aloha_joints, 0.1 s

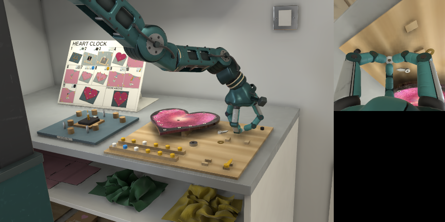R joints 19 38 41 -31 -49 -129, 582 -213 876, 0 0 -100, -57 82 0, 16, tips 0 -16 136, 14 8 137, -14 8 137. Torso joints 807. Base. Camera -411 -641 1314, 77 55 -32, 56 -82 -7
[0.324, 0.658, 0.713, -0.535, -0.851, -2.252, 0.11, 0.000, -0.016, 0.136, 0.014, 0.008, 0.137, -0.014, 0.008, 0.137, 0.807, 0.000, 0.000, 0.000]

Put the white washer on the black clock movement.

[0.277, 0.553, 1.017, -0.490, -1.048, -2.323, 0.01, 0.000, -0.014, 0.134, 0.009, 0.005, 0.133, -0.009, 0.005, 0.133, 0.807, 0.000, 0.000, 0.000]
